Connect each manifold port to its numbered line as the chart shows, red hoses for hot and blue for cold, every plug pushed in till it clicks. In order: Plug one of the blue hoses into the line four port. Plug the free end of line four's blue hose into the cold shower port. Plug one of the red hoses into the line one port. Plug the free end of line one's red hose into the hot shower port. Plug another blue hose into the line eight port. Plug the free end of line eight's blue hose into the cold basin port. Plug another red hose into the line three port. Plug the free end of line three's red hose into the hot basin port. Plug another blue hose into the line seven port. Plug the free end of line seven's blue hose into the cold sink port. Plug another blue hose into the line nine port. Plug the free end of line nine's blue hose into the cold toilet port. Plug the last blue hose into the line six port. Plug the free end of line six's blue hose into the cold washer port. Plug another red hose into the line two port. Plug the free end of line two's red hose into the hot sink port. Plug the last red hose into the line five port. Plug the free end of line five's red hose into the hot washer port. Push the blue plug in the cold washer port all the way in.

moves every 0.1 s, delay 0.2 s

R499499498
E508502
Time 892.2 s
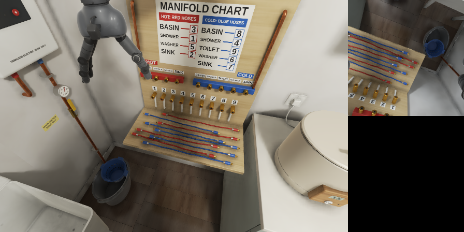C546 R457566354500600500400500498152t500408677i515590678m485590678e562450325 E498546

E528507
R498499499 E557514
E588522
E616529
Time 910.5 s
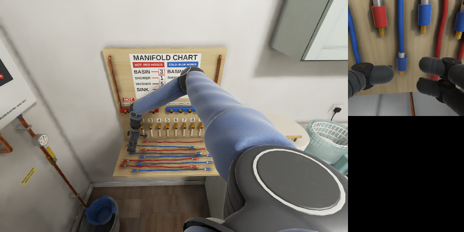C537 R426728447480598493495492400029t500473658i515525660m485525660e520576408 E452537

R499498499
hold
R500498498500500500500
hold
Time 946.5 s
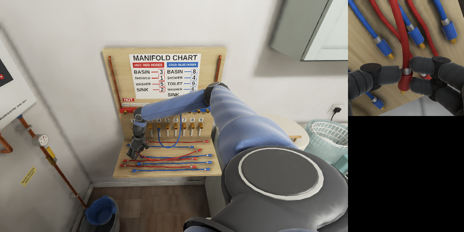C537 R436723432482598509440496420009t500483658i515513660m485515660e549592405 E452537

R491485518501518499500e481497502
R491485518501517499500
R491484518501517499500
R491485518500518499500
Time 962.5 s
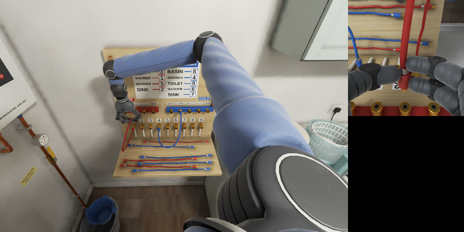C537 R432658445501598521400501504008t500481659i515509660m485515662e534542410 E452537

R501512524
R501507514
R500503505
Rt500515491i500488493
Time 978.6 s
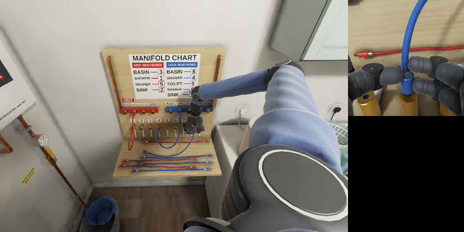C537 R536705466502598518401500513007t500485658i515511661m485520660e606563390 E452537

R500498505t500514492i500488493m500488494
R500498506
R500498507
R500497509
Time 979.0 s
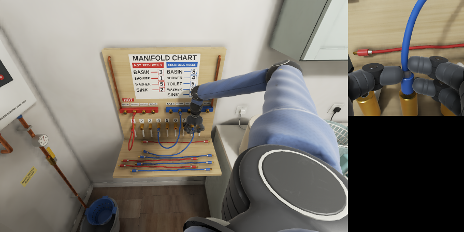C537 R536705468502598517401500513007t500485658i515510660m485520660e605563390 E452537

R499497509
R499497509
R500498499500500500500
hold
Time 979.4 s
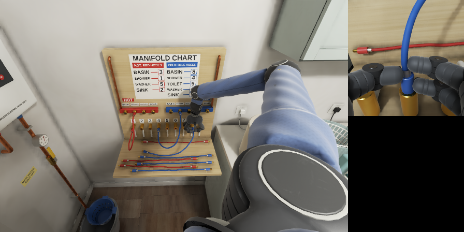C537 R536705470503598517401500513007t500485658i515510660m485520660e604563391 E452537

hold
hold
hold
R499497500
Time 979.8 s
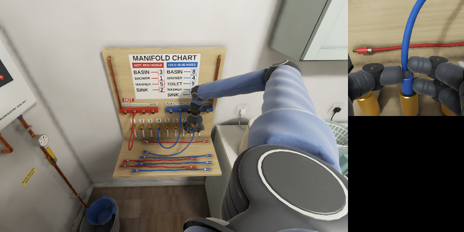C537 R536705469503598517401500512007t500486658i515510660m485520660e604563391 E452537

hold
R499497499t500509495i500494495m500491496
R499497498t500498499i500505498m500498498
Rt500489500i500511499m500504500
Rt500488501i500514500m500506500
R500497497t500489501i500511501
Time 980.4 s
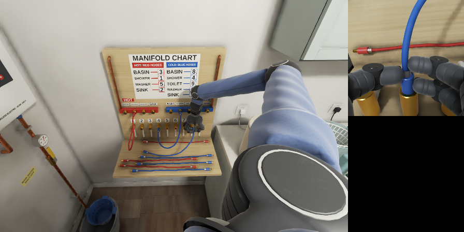C537 R536705469503598517401500513009t500485658i515512660m485520660e604563390 E452537

R500497495t500496500
R500495492i500501500m500501500
R501493487t500501500
R501493475500501501500
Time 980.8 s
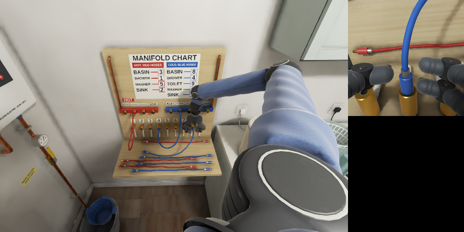C537 R536705468502598517401500513030t500473658i515525660m485525660e605563390 E452537

R501494463500502501500
R501494454499503500500
R500494447
R501494445499501500500
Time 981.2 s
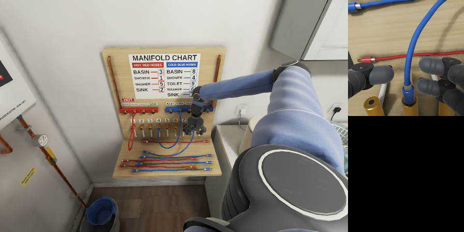C537 R536703458502598518401499514029t500473658i515525660m485525660e611563386 E452537

R501493445
R501492446
R501493445
R495496449499497500500
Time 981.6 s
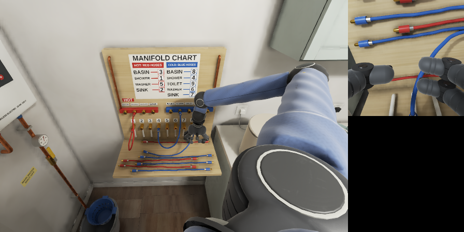C537 R536700435502598517401500516029t500473658i515525660m485525660e621562379 E452537

R486500455500493501500
R473507472500488501500
R463514490499484501500
R458517498499482501500
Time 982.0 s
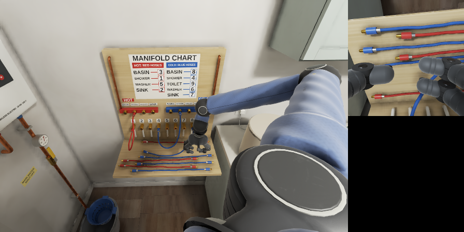C537 R533699413501598518401499511029t500473658i515525660m485525660e625562375 E452537

R458517499500481501500e468505523
R459515498501481501500e469504521
R459514498501481502500e468505519
R460515497500482502500e468506518
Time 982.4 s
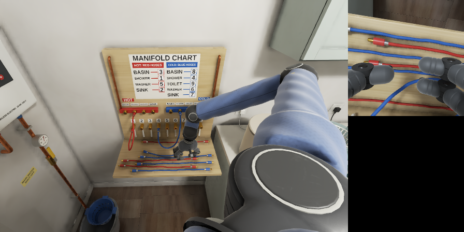C537 R516707411496599517401498485029t500473658i515525660m485525660e612564385 E452537

R459515499500482502500e467505518
R459516499500481502500
R458516499501481502500
R459516499501481502500
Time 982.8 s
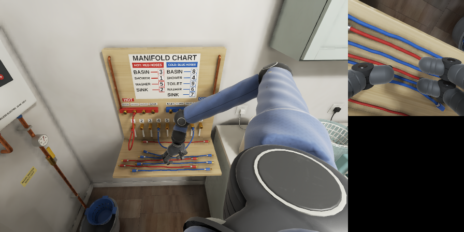C537 R497714411489598515410497457029t500473658i515525660m485525660e597566395 E452537

R459515499500482502500
R460515498500482502500
R459515498500481502500
R459516498500481501500e459510510
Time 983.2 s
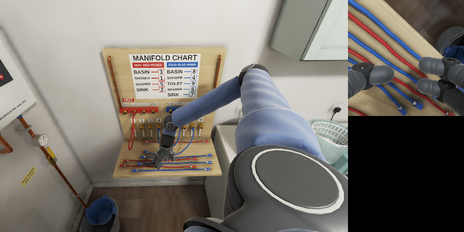C537 R479722411484598511426495433029t500473658i515525660m485525660e580571401 E452537

R459516500500482501500e456509509
R459515504500483501500e457510507
R462514511500483502500e460510505
R474508527500489501500e471506503
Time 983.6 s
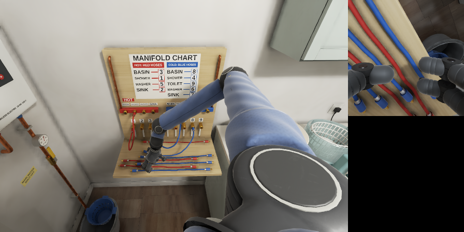C537 R460731411480598505449493415029t500473658i515525660m485525660e562575406 E452537

R489501544500496501500e481502502
R498498551500499501500
R500497553
R499498547
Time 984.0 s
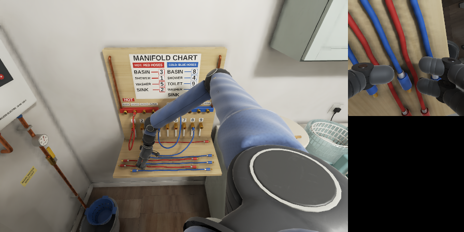C537 R449735423478598500464492407029t500473658i515525660m485525660e549577408 E452537

R498498540
R499497531
R499497521
R500498510
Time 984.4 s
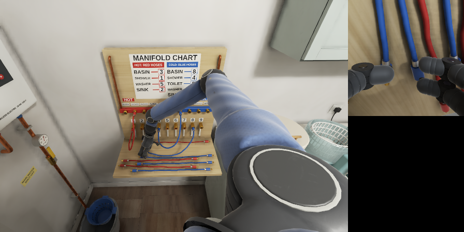C537 R449735444478597500464491407029t500473658i515525660m485525660e543578408 E452537

R500498502
hold
hold
hold
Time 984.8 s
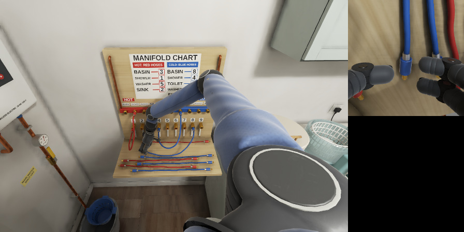C537 R448735451478597500464492407029t500473658i515525660m485525660e541578408 E452537

R500498498501500495500
R501498497502501491500t500503499i500497499m500497499
R499498497502501489500t500503500i500497500m500497500
R500500497501501490500t500504499i500497499m500497499e467499499
R500505497501500493500t500508496i500493497m500493497
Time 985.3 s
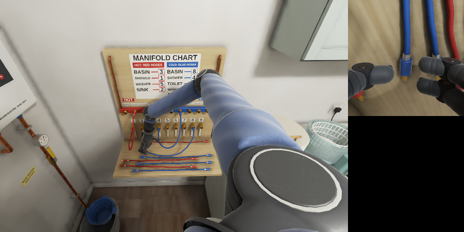C537 R449735450484599502463496407028t500474658i515524660m485525660e537578408 E452537

R501511499501500497500t500499500i500499500m500499500
R501512499t500502499i500497499m500497499
R501510499t500497503i500503502m500502502
R501507500
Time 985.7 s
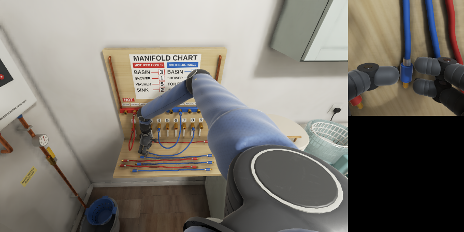C537 R449738450494600503463500407017t500480656i515519658m485520658e528579408 E452537

R501505502
R501504503
R501506502
R501506500t500506500i500496501
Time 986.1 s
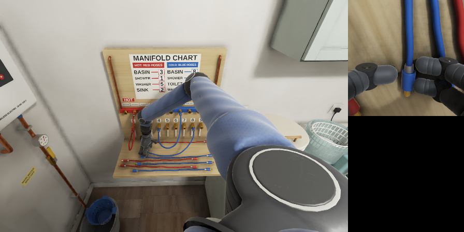C537 R450742451494600503462500407021t500478659i515521659m485521660e527581408 E452537

hold
Ri500496501
Rt500504500i500496501
Rt500498500i500501500m500501501
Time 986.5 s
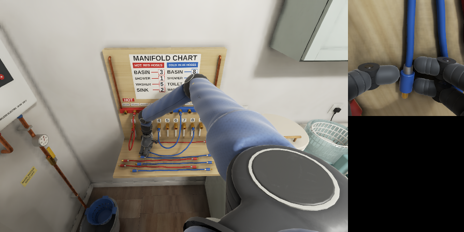C537 R450744452493600502462499407015t500482659i515518660m485520659e526583408 E452537

Rt500504497i500496498m500496499
Rt500510494i500491496m500491497
Rt500514492i500488495m500489495
Ri500489495m500490495
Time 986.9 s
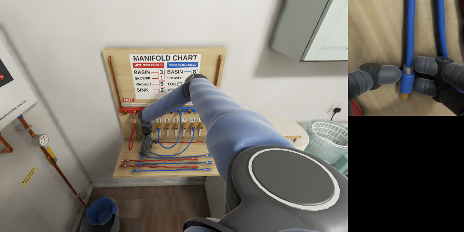C537 R450744452494600502462500407014t500482659i515517660m485520660e526583408 E452537

Rm500490495
hold
Ri500489495
hold
hold
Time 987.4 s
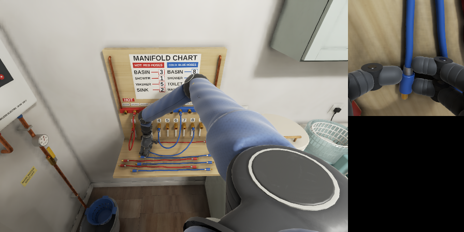C537 R450744452494600502462500407010t500484658i515515659m485518659e526583408 E452537

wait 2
R500496498
R500492498
R500486499
R501481496
R505485483
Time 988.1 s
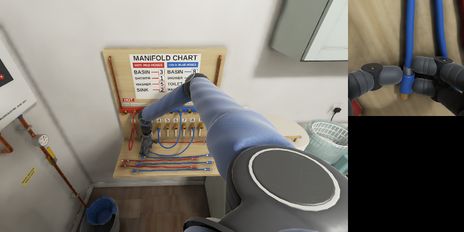C537 R450743452494600503462500407010t500484658i515515659m485518659e527582408 E452537

R508493468e515495501
R511498456
R514499450e526508499
R515499447e528510498
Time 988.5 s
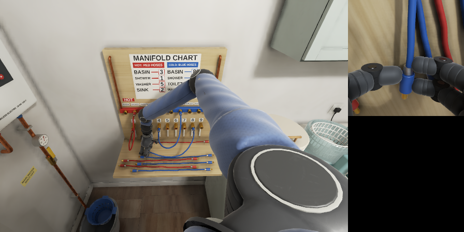C537 R452737445494600503462501407010t500484658i515515660m485518659e533577408 E452537

R515498448
R515493450499502500500
R518486455499506499500
R519471470499511499500e525487499
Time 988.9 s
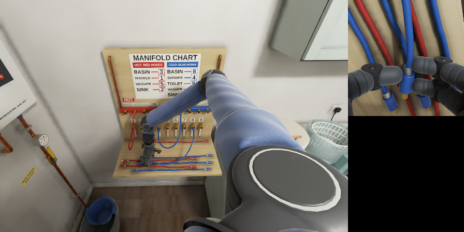C537 R458737423494600504462501407010t500484658i515515660m485518659e545578408 E452537

R520458485498516499500
R521453492498519499500
R521453494498519499500
R521453497498518498500e529482495
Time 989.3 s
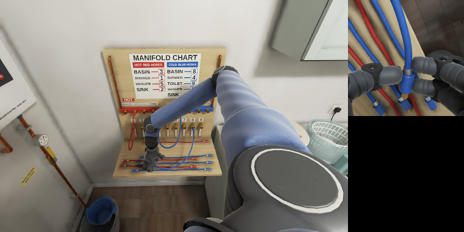C537 R466725409495600504448501415010t500484658i515515660m485518659e558573407 E452537

R520452501498519498500e526480495
R520453506499519498500e526481494
R520453511499518498500
R519452518498518499500
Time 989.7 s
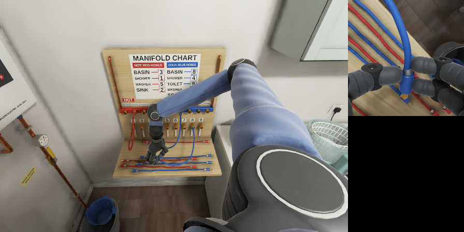C537 R475705408497600504426500433010t500484657i515515660m485518659e572564404 E452537

R519454522498518499500
R519456527498518498500
R517458530498517498500
R516459533499516499500
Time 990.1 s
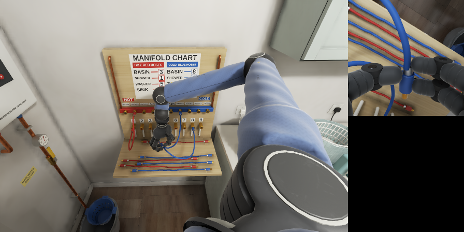C537 R484685415498600503410499456010t500484657i515515660m485518659e585559400 E452537

R516459534499516499500
R516461535499515499500e505488497
R513467538499514499500e497488501
R508485543499510499500e488491505
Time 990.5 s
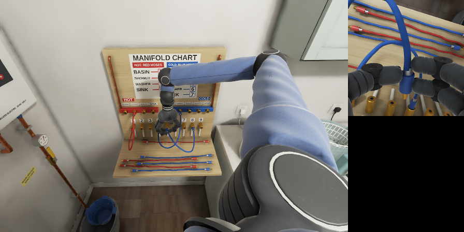C537 R492667430499600501402500479010t500484657i515515660m485518659e592555397 E452537

R504504546500505499500
R500513543
R499514535
R499510524
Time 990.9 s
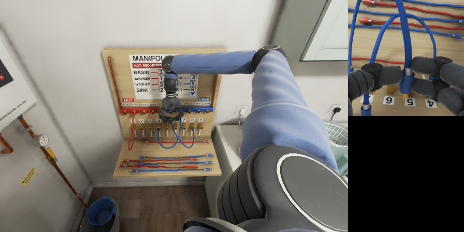C537 R496661449500600499400500494010t500484657i515515660m485518659e588551399 E452537

R501506514
R500502506
R500499501
hold
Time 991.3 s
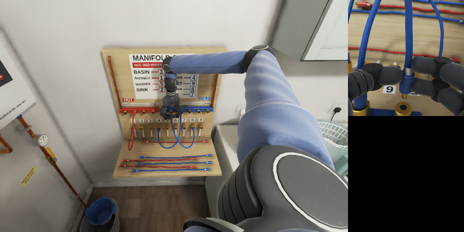C537 R496667460500600499400500494010t500484657i515515660m485518659e583552400 E452537

hold
R500500502504501500500
R499500506507501500500
R500499507
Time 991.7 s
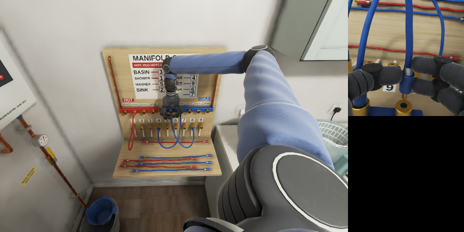C537 R496667461500600500400500494010t500484657i515515660m485518659e582553401 E452537

R500498506502500501500
R499498504
R500498503
hold
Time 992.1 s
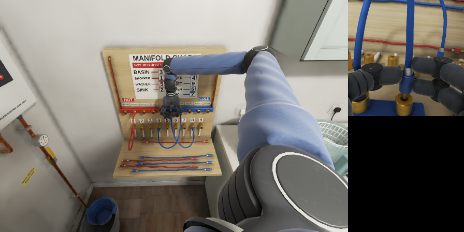C537 R496668465500600506400500495010t500484657i515515660m485518659e583553401 E452537

hold
hold
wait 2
R500498501
R500498503
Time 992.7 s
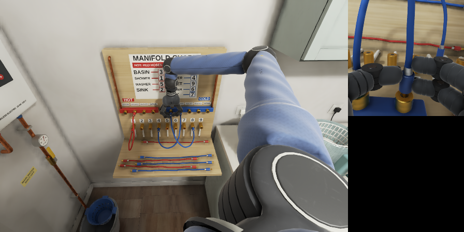C537 R496668466500600507400500495010t500484657i515515660m485518659e583553401 E452537

R500498505
R500498505
R500498506
R500498507
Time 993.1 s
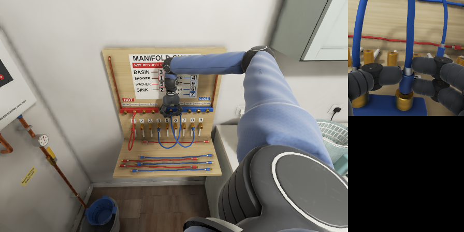C537 R496668468500600506400500495010t500484657i515515660m485518659e582553401 E452537

R500498509
R499498509e491498503
R499497509e490496503
R499497510e491499503
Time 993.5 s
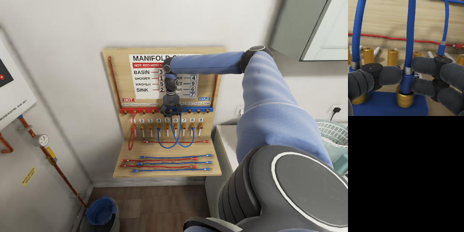C537 R496668470500600506400500495010t500485657i515515660m485518659e580553402 E452537

hold
R500498499
hold
hold
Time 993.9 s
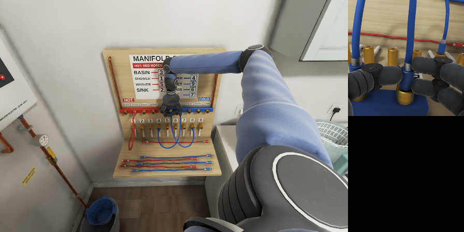C537 R496668472500600507400500495010t500484658i515515660m485517659e579552403 E452537

hold
hold
hold
R499498499t500511494i500490495m500491497
R500498498t500502498i500498498m500498499
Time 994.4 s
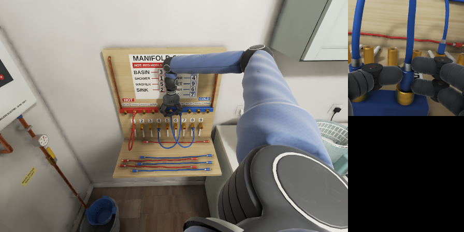C537 R496668470500600507400500495010t500484657i515515660m485518658e580552402 E452537

Rt500493500i500506500m500505501
R500498498t500489501i500509500m500507501
R500498497t500489502i500510501m500508502
R500497495i500506500m500505501
R501492491t500495502i500502500m500502501
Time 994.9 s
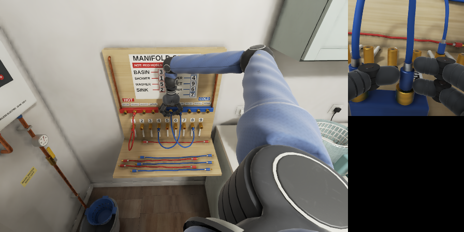C537 R496668470500600507400500495019t500479657i515520660m485521659e581552401 E452537

R501488485
R498486475504499501500t500499500m500499500
R494488465507497502500t500501499
R489496457510496503500t500502499
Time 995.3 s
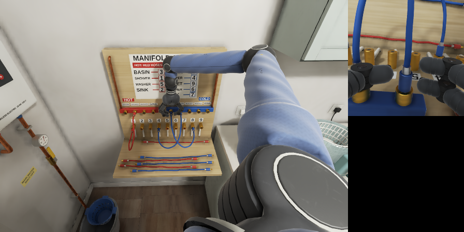C537 R496666467500600507400500495031t500472659i515526660m485526660e583552400 E452537

R484506454511496504500
R480516456511496505500e515507493
R478523461511496505500e507508497
R477529466510496506500e503510498
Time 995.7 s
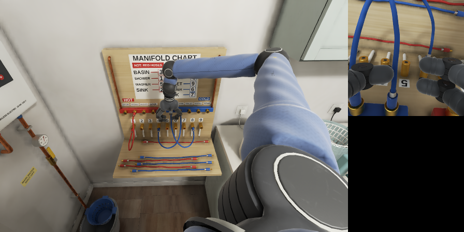C537 R490664450495598521401497490030t500473658i515526660m485525660e593554396 E452537

R477533470510496506500e498512501
R478536473510496506500e494513503
R479539476510496507500e494515503
R479541480510496507500
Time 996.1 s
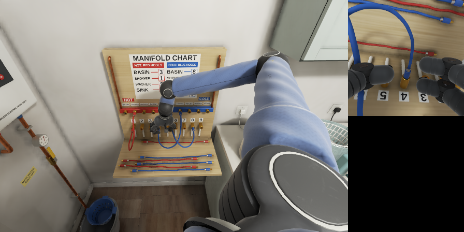C537 R480677436487592536402492483029t500473658i515525660m485525660e593557397 E452537

R481542484509496507500
R481545488509495508500
R484546493509494509500e491523501
R488545499509494509500
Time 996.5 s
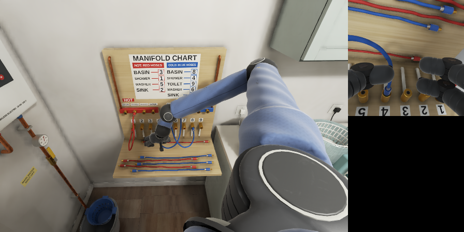C537 R470695428477585548404487477029t500474658i515525660m485525660e587565399 E452537

R490543504509494508500
R493540509508494508500
R496535512507494508500e486524501
R499527513506495507500e492522499
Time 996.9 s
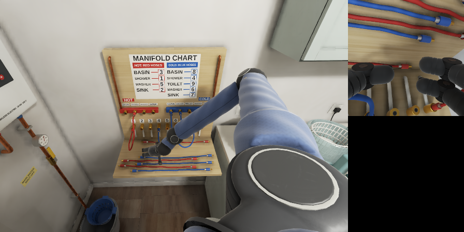C537 R463716427464575556407480468029t500474658i515525660m485525660e580576401 E452537

R500518511504496505500e500521496
R501509506e503515496
R501502502e500505499
Re499502500
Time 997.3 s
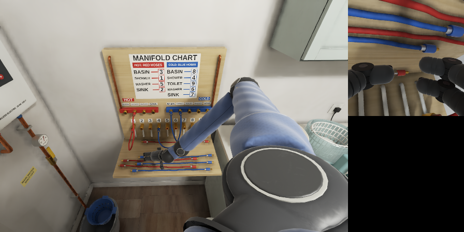C537 R462728432455567558412475460029t500474658i515525660m485525660e577585400 E452537

hold
R500499500
R495499508e499506499
R488501517e496510499
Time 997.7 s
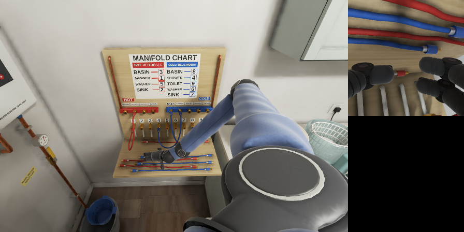C537 R462729433454567558412474460029t500474658i515525660m485525660e577586400 E452537

R480502527
R475503535501500500500
R473503540
R473502540e470507506
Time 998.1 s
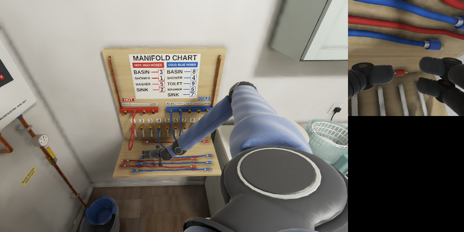C537 R457730441453566559412474459029t500474658i515525660m485525660e574589400 E452537

R474502541500500500500e468505506
R474502541e469508504
R476503541500500500500e470511502
R478503541e467512502
